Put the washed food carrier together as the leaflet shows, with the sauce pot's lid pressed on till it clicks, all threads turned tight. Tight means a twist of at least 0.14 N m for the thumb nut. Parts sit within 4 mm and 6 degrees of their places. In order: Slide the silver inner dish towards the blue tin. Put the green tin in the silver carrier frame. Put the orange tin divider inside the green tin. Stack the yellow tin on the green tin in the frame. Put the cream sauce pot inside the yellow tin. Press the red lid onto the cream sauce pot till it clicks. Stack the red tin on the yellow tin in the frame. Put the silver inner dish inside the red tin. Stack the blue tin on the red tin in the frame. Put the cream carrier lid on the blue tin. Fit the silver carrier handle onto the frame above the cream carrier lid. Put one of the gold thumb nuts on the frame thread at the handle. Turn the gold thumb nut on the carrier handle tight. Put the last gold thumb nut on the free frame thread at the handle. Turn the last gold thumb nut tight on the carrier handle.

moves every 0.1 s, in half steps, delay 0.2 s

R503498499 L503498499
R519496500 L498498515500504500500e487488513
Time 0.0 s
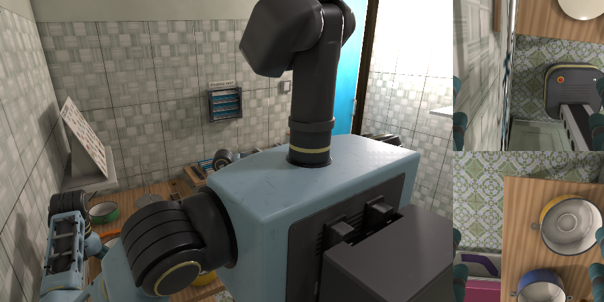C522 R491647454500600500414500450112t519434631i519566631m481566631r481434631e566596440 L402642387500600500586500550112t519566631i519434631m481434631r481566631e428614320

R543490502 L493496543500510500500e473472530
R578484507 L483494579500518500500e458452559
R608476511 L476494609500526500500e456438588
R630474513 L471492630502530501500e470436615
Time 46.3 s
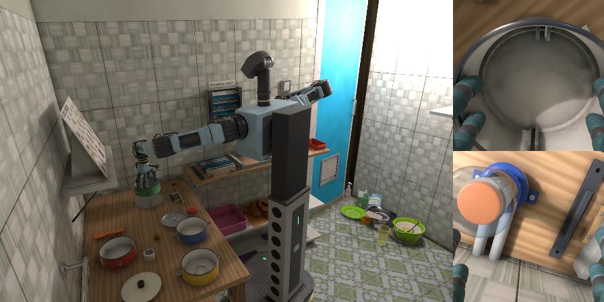C522 R585649703500600500428500430112t518434631i519566631m481566631r481434631e635571650 L381674586499600507478507403096t518564632i519452633m481451632r481563631e427601523

L501378498500474500500
L500376500500474500500
L498378499500474500500
L498380499500474500500
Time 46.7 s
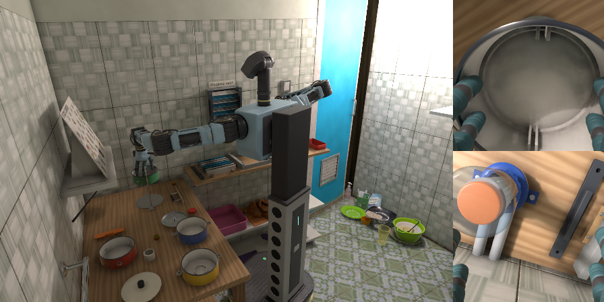C522 R585649703500600500428500430112t518434631i519566631m481566631r481434631e635571650 L381655586497600508492508401096t518564632i519452633m481451632r481563631e427595519

L501388498500472500500e497466505
L501420498500464500500e499472509
L501454498500458500500
L498484499500452500500
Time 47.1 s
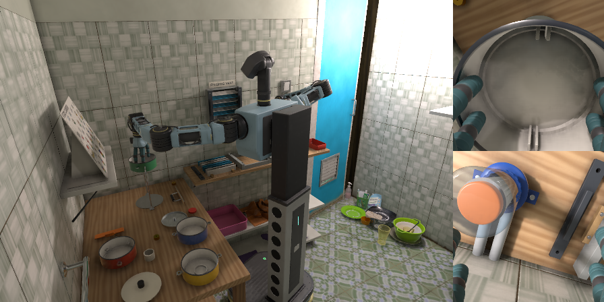C522 R585649703500600500429500430112t518434631i519566631m481566631r481434631e635570650 L380637586496600507507508401096t518564632i519452633m481451632r481563631e427590520

L498496499501450498500
L498504499500456500500
L499508497500464500500
L501506498500476500500
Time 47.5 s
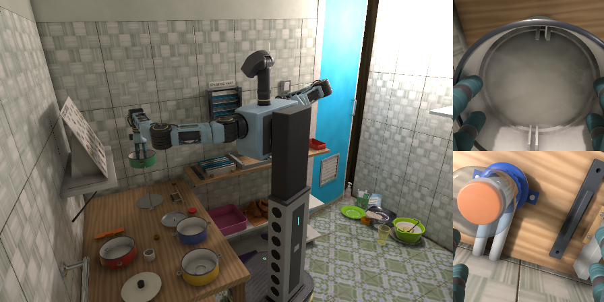C522 R585649703500600500428500430112t518434631i519566631m481566631r481434631e635570650 L380636586495600506533508406096t518564632i519452633m481451632r481563631e427590520

hold
L501500498
hold
hold
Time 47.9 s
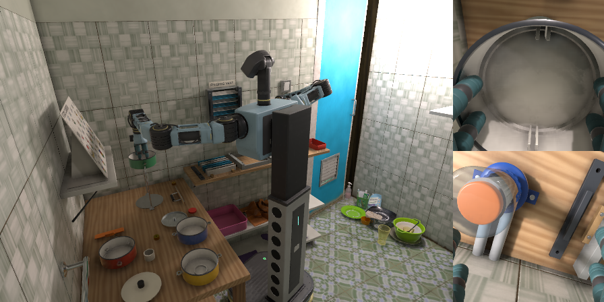C522 R585649703500600500428500430112t518434631i519566631m481566631r481434631e635570650 L380637586494600506543508410096t518564632i519452633m481451632r481563631e427590520

hold
L501502498501502498500
L501506498
L501510498501502498500
L501512498501502498500
L501512498
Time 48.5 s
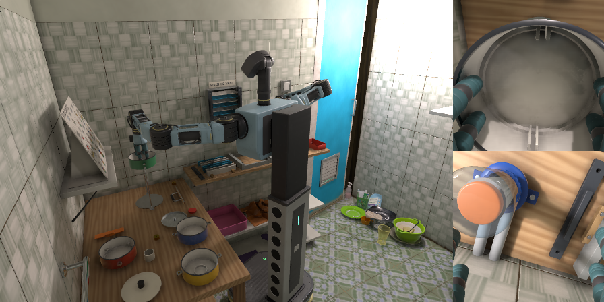C522 R585649703500600500428500430112t518434631i519566631m481566631r481434631e635570650 L380637586495600506542508410096t518564632i519452633m481451632r481563631e427590521

L501512498
L501512498
L502514497
L504514498
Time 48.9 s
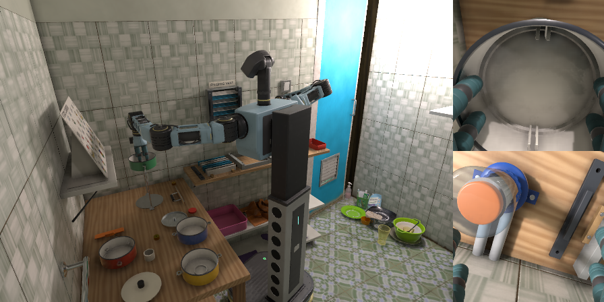C522 R585649703500600500428500430112t518434631i519566631m481566631r481434631e635570650 L379640586496600506542508410096t518564632i519452633m481451632r481563631e427591521

L504512498
L501510498
L501506498
hold
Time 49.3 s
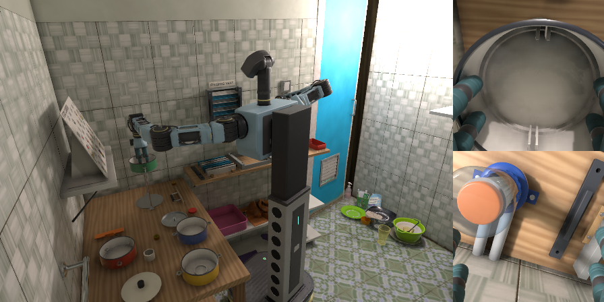C522 R585649703500600500428500430112t518434631i519566631m481566631r481434631e635570650 L380642586496600506542508409096t518564632i519452633m481451632r481563631e427592520

hold
hold
L501518498
L503540499
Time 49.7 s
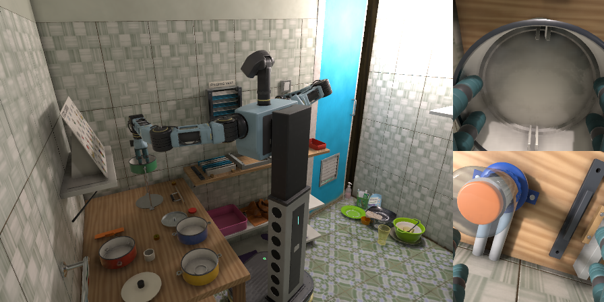C522 R585649703500600500428500430112t518434631i519566631m481566631r481434631e635570650 L379643586496600506542508409096t518564632i519452633m481451632r481563631e427592520

L503568499
L501584498
L501596498e500524507
L501600498e501526510
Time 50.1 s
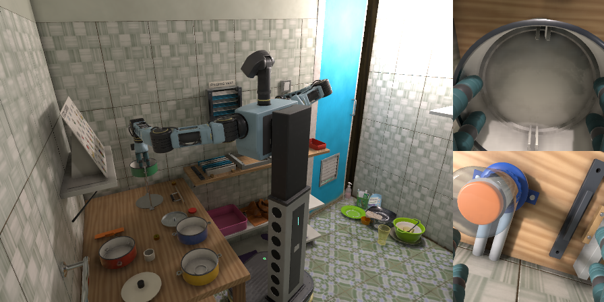C522 R585649703500600500428500430112t518434631i519566631m481566631r481434631e635570650 L380652586496600506542507410096t518564632i519452633m481451632r481563631e427595521

L501602498e501528514
L502604497e501532517
L502604497e502536520
L502604497e503536523
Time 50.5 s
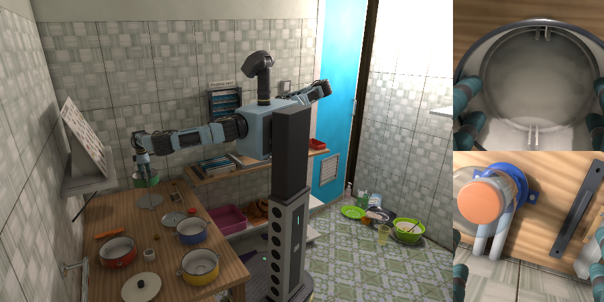C522 R585649703500600500428500430112t518434631i519566631m481566631r481434631e635570650 L379669586496600506542507410096t518564632i519452633m481451632r481563631e427599523

L503602499e504540528
L503598499e505540531
L504578498e503532525
L502554497
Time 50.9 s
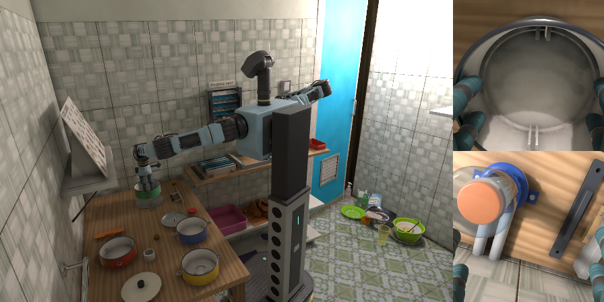C522 R585649703500600500428500430112t518434631i519566631m481566631r481434631e635570650 L379684586496600506542507410096t518564632i519452633m481451632r481563631e427604525

L502532497
L501518498
L501510498
hold
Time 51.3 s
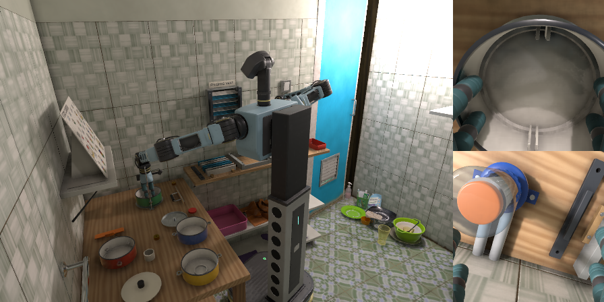C522 R585649703500600500428500430112t518434631i519566631m481566631r481434631e635571650 L380693586496600506542507409096t518564632i519452633m481451632r481563631e428609529

hold
hold
L499502483499512502500
L497502466499524502500
L496502449499534502500
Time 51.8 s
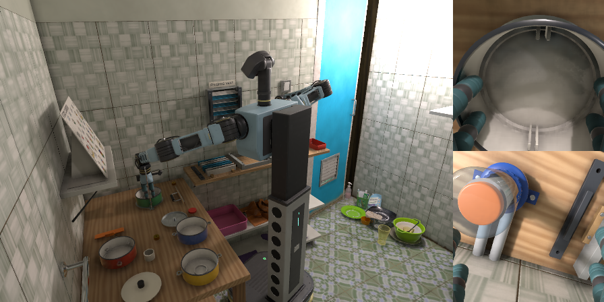C522 R585649703500600500428500430112t518434631i519566631m481566631r481434631e635571650 L380693586496600506542507409096t518564632i519453633m481451632r481563631e428609529

L495502439499538502500
L497502451500530500500
L498502468
hold
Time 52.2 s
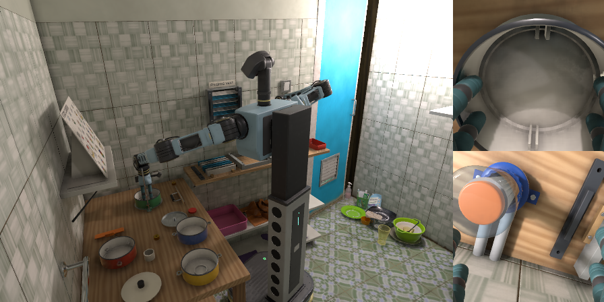C522 R586649703500600500428500430112t518434631i519566631m481566631r481434631e635571650 L379693580497600507526507404096t519564632i519452633m481451632r481563631e428608524

hold
hold
hold
hold
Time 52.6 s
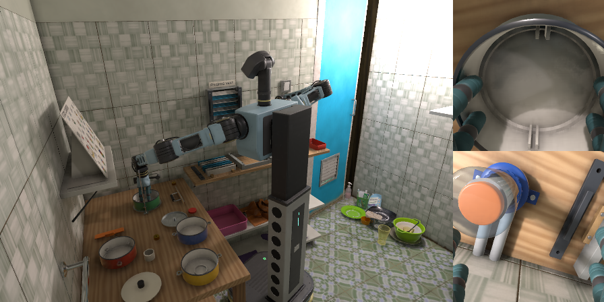C522 R586649703500600500428500430112t518434631i519566631m481566631r481434631e635571650 L379693577497600507521507402096t519564632i519452633m481451632r481563631e429608523

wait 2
Lt500493499i500503498m500504498r500491500
L501500498t500490499i500507498m500507498r500487500
Lt500489500i500508499m500508499r500487501
L501496498t500488500i500511500m500512500r500487500
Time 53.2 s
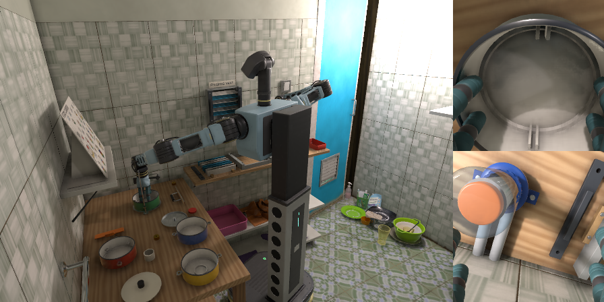C522 R585649703500600500428500430112t518434631i519566631m481566631r481434631e635571650 L379694577497600507521507402094t518563631i519452632m481452632r481560631e429608523

L500482496t500488500i500512500m500512500r500488500
L503466495t500488500i500512500m500512500r500488500
L511446493501500503500t500488500i500512500m500512500r500488500
L527434493500500504500t500488500i500512500m500512500r500488500
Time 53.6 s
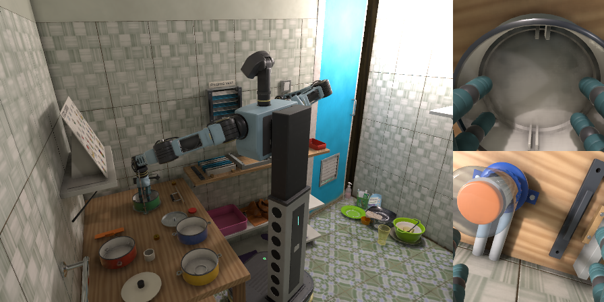C522 R585649703500600500428500430112t518434631i519566631m481566631r481434631e635571650 L379693577497600507521507402066t518547631i519465631m481464631r481544631e429607521

L564446487497504512500t500488500i500512500m500512500r500488500
L600468481495508520500t500488500i500513500m500512500r500488500
L621492461492510528500t500488500i500512500m500512500r500488500
L619504438492512533500t500488500i500506500m500505500r500488500
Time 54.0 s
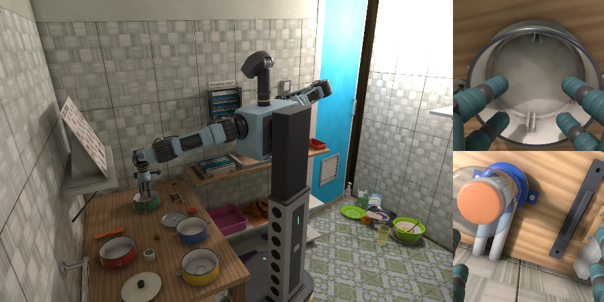C522 R585649703500600500428500430112t518434631i519566631m481566631r481434631e635571650 L382684576494600507520508402041t518534631i519477631m481476631r481533631e429603515

L580510410492514533500t500488500i500505500m500506500r500487500
L531514386492514533500t500493500m500502500r500494500
L488516372492512533500t500488495i500520491m500521491r500482492
L465518364495512532500t500495500i500501500m500501500r500495500
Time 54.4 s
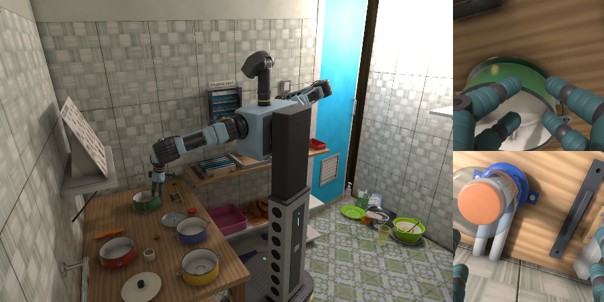C522 R586649703500600500428500430112t518434631i519566631m481566631r481434631e635571650 L399684565475597503512506401014t518518631i519487631m481486631r481517631e437598496

L451518363496512530500t500491497i500512494m500512494r500487495
L445516367496512530500t500484493i500520487m500522487r500476487
L436514373495512532500t500498499i500501499m500502499r500497499
L428514380494512534500t500503502i500491503m500493503r500505502
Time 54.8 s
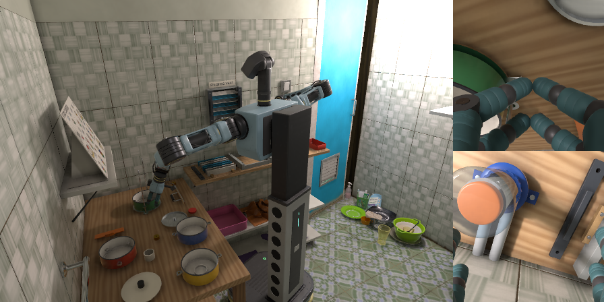C522 R585649703500600500428500430112t518434631i519566631m481566631r481434631e635571650 L393687544459591503504505400000t518509629i519496628m481495628r481508629e445592486

L419512391495512532500m500492503r500505503
L413512401496510530500r500504502
L404510414498510527500
L398508425498508527500
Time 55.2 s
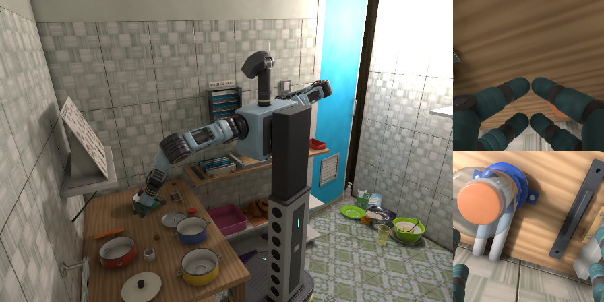C522 R585649703500600500429500430112t518434631i519566631m481566631r481434631e635571650 L381689526444583504497502400004t518511631i519491630m481490630r481511630e448590483

L393506438499508525500
L391504448499508525500
L401502459500508523500
L418502469500506519500
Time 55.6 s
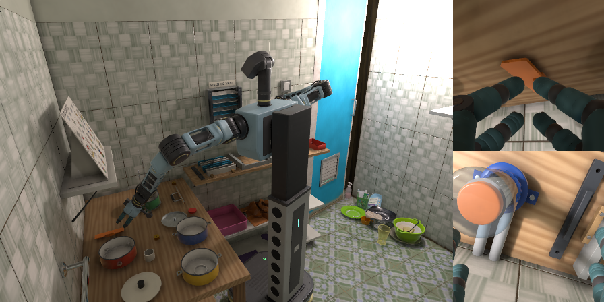C522 R585649703500600500429500430112t518434631i519566631m481566631r481434631e635571650 L364690514433574506492501400006t518511631i519489631m481488631r481512631e445593486

L448500482
L472500492
L489498498
hold
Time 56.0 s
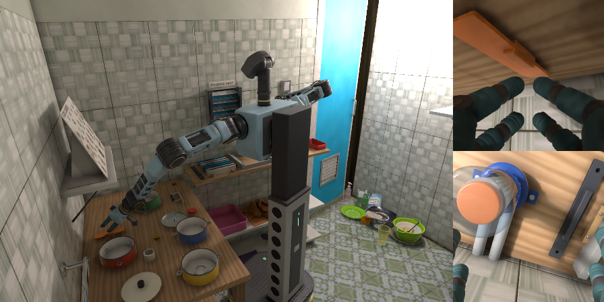C522 R585649703500600500428500430112t518434631i519566631m481566631r481434631e635571650 L352691509427568509488500401007t518511631i519489631m481488631r481512631e441597490

hold
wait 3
L502498501
hold
hold
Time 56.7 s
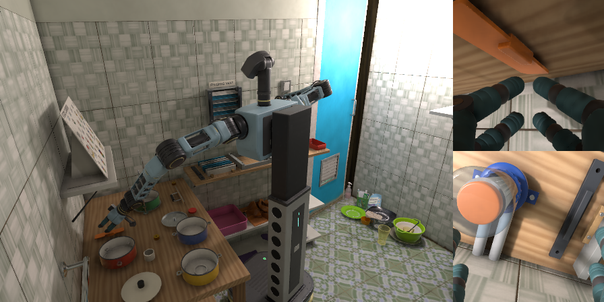C522 R585649703500600500429500430112t518434631i519566631m481566631r481434631e635571650 L351691510426567509488500401007t518511631i519489631m481488631r481512631e441598490

hold
L487510502499500502500
L474522505
L466528505
L466530505
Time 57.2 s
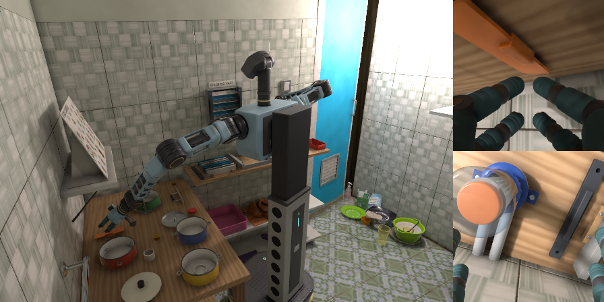C522 R585649703500600500429500430112t518434631i519566631m481566631r481434631e635571650 L350691510426567509488500401007t518511631i519489631m481488631r481512631e441598491

L470526503
L476522502
L486514501
hold
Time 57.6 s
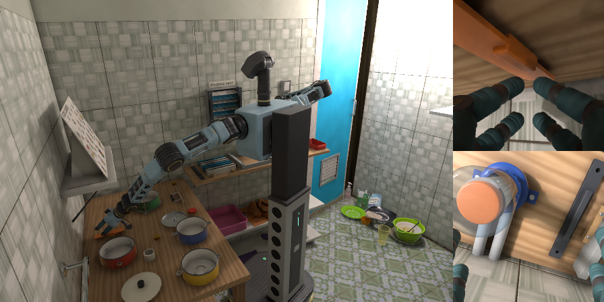C522 R585649703500600500428500430112t518434631i519566631m481566631r481434631e635571650 L344696511426567509488500401007t518511631i519489631m481488631r481512631e437605498

hold
hold
Li500500501
hold
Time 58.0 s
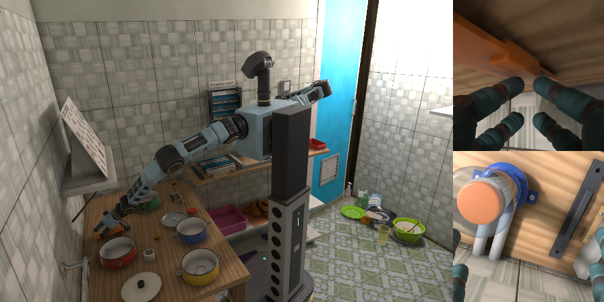C522 R585649703500600500429500430112t518434631i519566631m481566631r481434631e635571650 L343698511426567508488500401007t518511631i519489631m481488631r481512631e437607499

L503500499
L507500500
L518500501
L530500504i500499500
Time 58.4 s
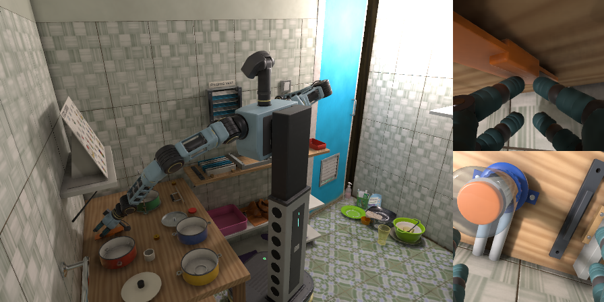C522 R585649703500600500428500430112t518434631i519566631m481566631r481434631e635571650 L343697511426566508488500401006t518511631i519489631m481488631r481512631e437607499

L546500509t500500501
L559500510
L567502512
L572502513t501500500
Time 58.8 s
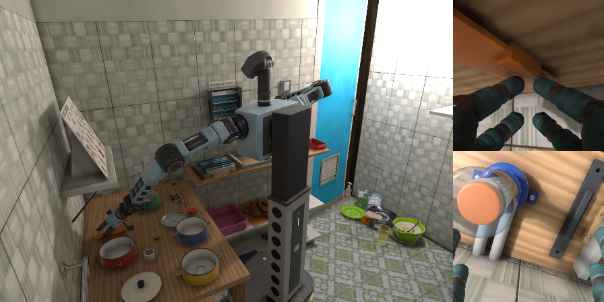C522 R585649703500600500428500430112t518434631i519566631m481566631r481434631e635571650 L348697512426566508489499401006t518511631i519489631m481488631r481512631e439603495

L573502514
L573502514
L571502514t501501500
L571502514
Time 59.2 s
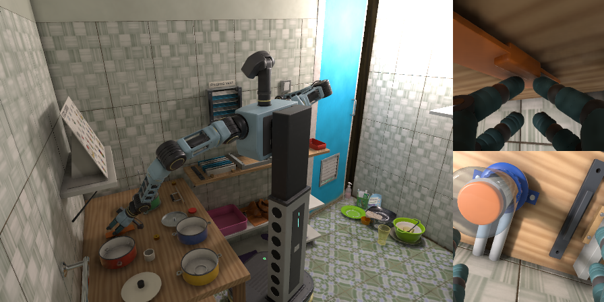C522 R585649703500600500428500430112t518434631i519566631m481566631r481434631e635571650 L360697514425566508489499401006t519511631i519489631m481488631r481512631e441599490

L572502516
L573502514
L573502514
L572502513i500498501
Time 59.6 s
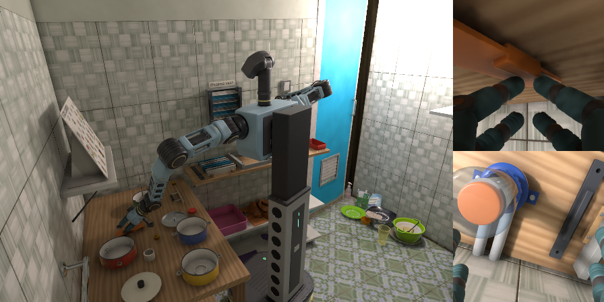C522 R585649703500600500429500430112t518434631i519566631m481566631r481434631e635571650 L371697517426566508489499401007t519512631i519489631m481488631r481512631e443596487

L567502512t500500499
L558502512
L544502508
L527502505t499500500i500499500
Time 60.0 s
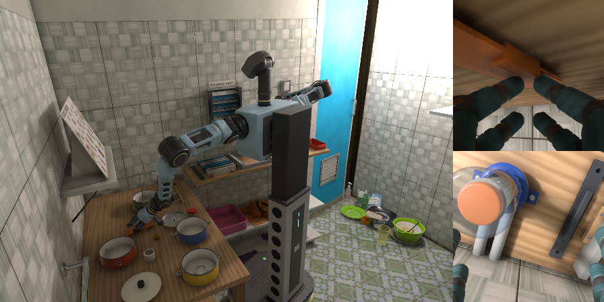C522 R585649703500600500429500430112t518434631i519566631m481566631r481434631e635571650 L380697518426566508489499401007t519512631i519488631m481488631r481512631e445594486

hold
hold
Lt500500501
hold
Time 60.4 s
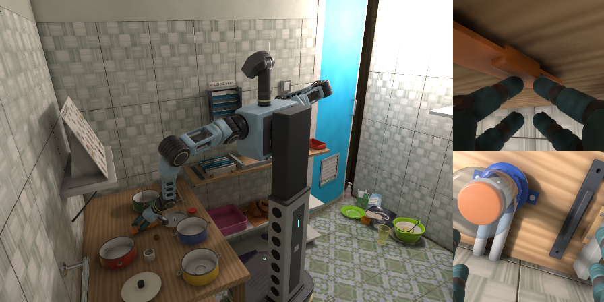C522 R585649703500600500428500430112t518434631i519566631m481566631r481434631e635571650 L385697519426566508488499401007t518511630i519488631m481488631r481512631e445593485

L503500499t501508501i500493500m500493500r500506500
L511490497t501522500i500478499m500481500r500518500
L523478497t501528499i500473499m500480500r500520500
L537464497501498498500t500519499i500480499
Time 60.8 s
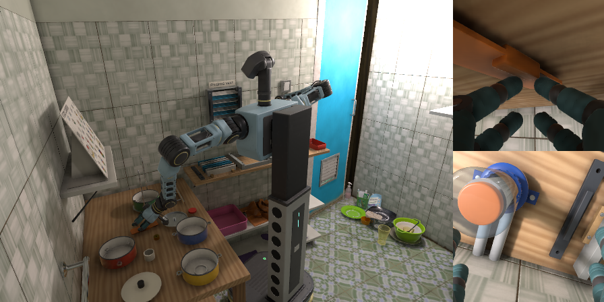C522 R585649703500600500428500430112t518434631i519566631m481566631r481434631e635571650 L385697519426567508488500401021t519519632i519482631m481482631r481517631e446593485

L545458499500494493500t500504500i500494500
L538462502500486484500t500497500i500502500
L526474507499478474500t500496501
L514484511499472467500t500498500
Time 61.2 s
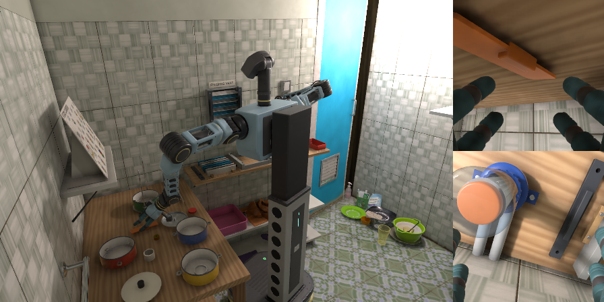C522 R585649703500600500429500430112t518434631i519566631m481566631r481434631e635571650 L391691519428569506491500400054t519535631i519465631m481468631r481532631e449587482

L510490515501470463500
L507492516503470460500
L509494517505470461500
L509494517508470460500
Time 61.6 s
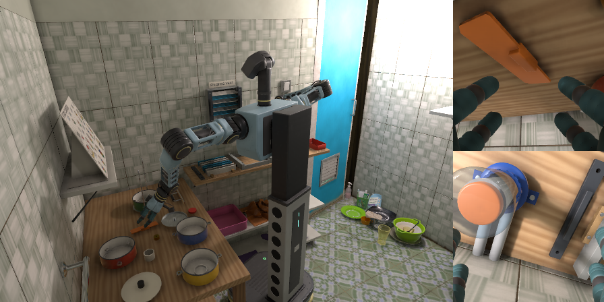C522 R585649703500600500429500430112t518434631i519566631m481566631r481434631e635571650 L393689520442581495507500400050t519533631i519467631m481467631r481533631e449585482

L509494517509468461500
L509494517509468461500
L507494516511468462500
L507496516514468462500
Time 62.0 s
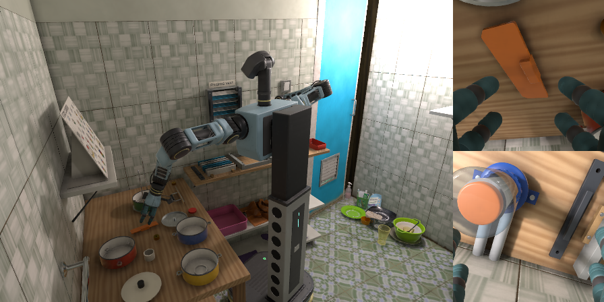C522 R585649703500600500428500430112t518434631i519566631m481566631r481434631e635571650 L395689523462592490524500403050t519533631i519467631m481467631r481533631e448585483

L507494516515470463500
L508494514517468464500
L510494515516470465500
L508494514516472470500
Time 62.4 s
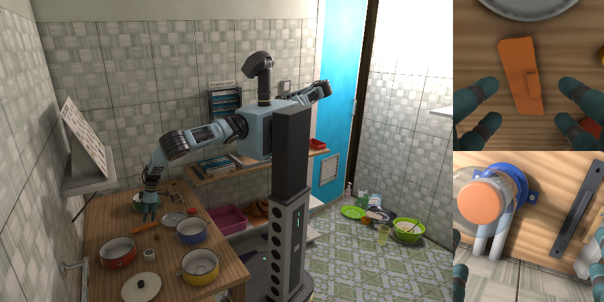C522 R585649703500600500428500430112t518434631i519566631m481566631r481434631e635571650 L396688525483598492541500409050t519533631i519467631m481467631r481533631e446587484

L505496510515478474500
L503498507
L502498504505492491500
L502498501
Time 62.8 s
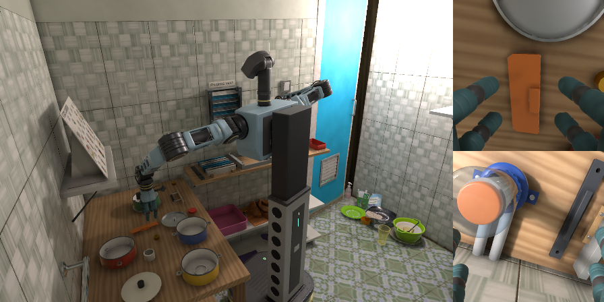C522 R585649703500600500428500430112t518434631i519566631m481566631r481434631e635571650 L397688527498600498552500414050t519533631i519467631m481467631r481533631e445589485

hold
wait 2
Lt500505501i500496501m500495501r500505501
Lt500515502i500485502m500484502r500516502
Lt500526501i500474501m500474501r500526501
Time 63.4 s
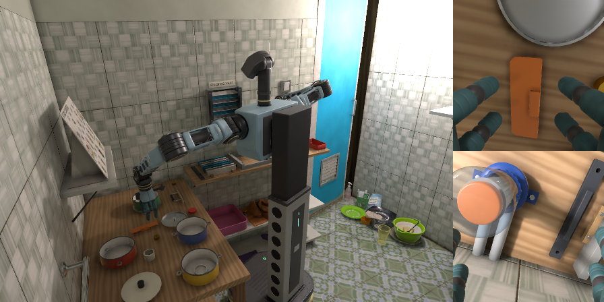C522 R585649703500600500428500430112t518434631i519566631m481566631r481434631e635571650 L398688528500600500554500416050t519533631i519467631m481467631r481533631e445589486

Lt500526499i500471499m500472499r500528499
Lt500519498m500479498r500521498
hold
Lm500495499r500505499
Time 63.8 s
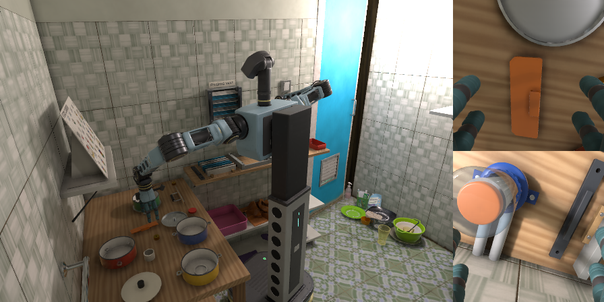C522 R585649703500600500428500430112t518434631i519566631m481566631r481434631e635571650 L398688528500600500554500416102t519560632i519441632m481442633r481558633e445589486

hold
L501502498t500494500i500506500m500506500r500494500
L501510498t500488500i500512500m500512500r500488500
L501520498t500489500i500512500
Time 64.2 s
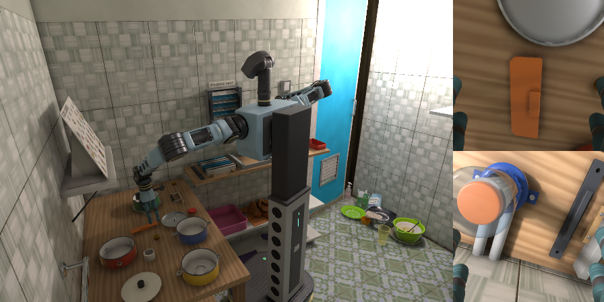C522 R585649703500600500428500430112t518434631i519566631m481566631r481434631e635571650 L397688528500600500554500416112t519565631i519435631m481435631r481565631e445590486

L501534498t500489499i500511499m500510499r500490499
L503544499502502501500t500489500i500511500m500510500r500490500
L501550498t500489497i500512495m500511499r500489499
L503550499t500488489i500513489m500511493r500488493
